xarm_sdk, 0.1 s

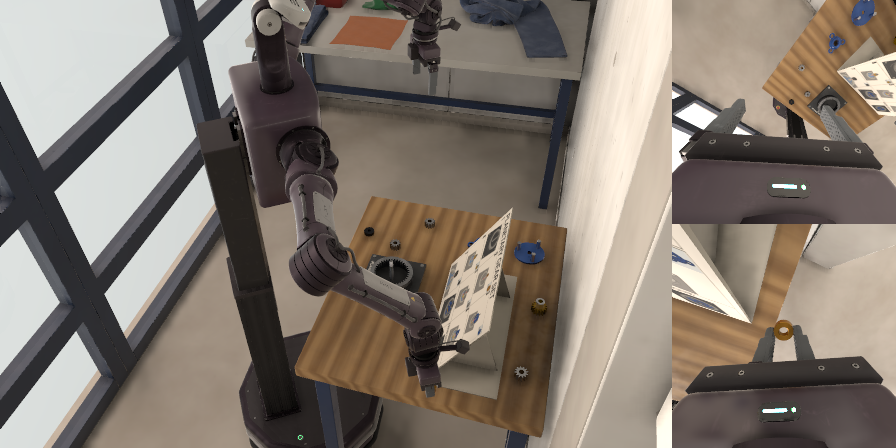R 238 -531 87, 9 -1 -100, -15 -99 0, 26. L 485 162 480, 0 0 -100, 0 -100 0, 110. Base. Camera -102 -1323 1428, 14 72 -68, 96 -26 -7
right.set_servo_cartesian([238.3, -530.7, 86.9, 179.9, -5.1, -8.3])
right.set_gripper_position(204)
left.set_servo_cartesian([484.9, 162.3, 480.2, -179.9, 0.1, 0.0])
left.set_gripper_position(850)
base.move(0.0, 0.0, 0.0)

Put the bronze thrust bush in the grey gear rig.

right.set_servo_cartesian([226.8, -480.2, 95.0, 179.9, -5.0, -3.9])
right.set_gripper_position(130)
left.set_servo_cartesian([485.2, 162.5, 480.1, -179.9, 0.0, 0.0])
